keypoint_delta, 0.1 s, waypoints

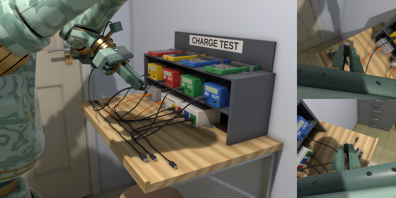R -30 180 697, 68 64 -35, -46 0 -89, 11. L -212 197 1077, 19 65 74, 97 -1 -25, 15. Base. Camera 372, 0 30 95, 100 1 0

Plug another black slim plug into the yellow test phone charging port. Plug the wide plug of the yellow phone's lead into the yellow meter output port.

R497476538507499540528499556 L511499503523498486555498487 B500500500
